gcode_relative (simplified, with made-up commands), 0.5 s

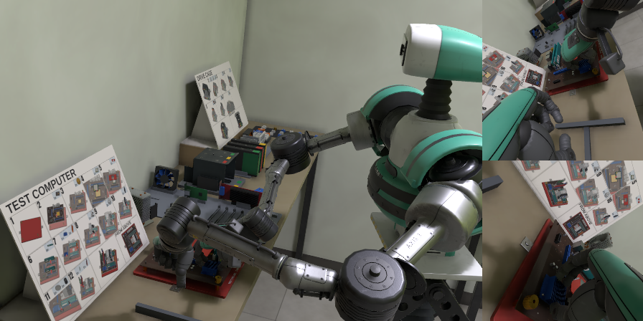R 471 -24 873, 0 -37 -93, 94 -30 13, 31, tips 13 24 124, 24 70 126, 6 70 124, -9 42 56, -20 38 54. L 526 194 967, 0 0 -100, -18 98 0, 8, tips 18 -30 107, 18 -64 108, 7 -44 74, -10 -41 66, -22 -39 60. Base. Camera 435 1057 1565, -1 -94 -35, -99 -3 10

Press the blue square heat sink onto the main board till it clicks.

T1 G91 G1 X-0.2 Y-1.0 Z-11.7 A-0.2 B0.3 C0.2 S15.4
T2 G91 G1 X0.0 Y0.0 Z0.0 A0.0 B0.0 C0.0 S7.8
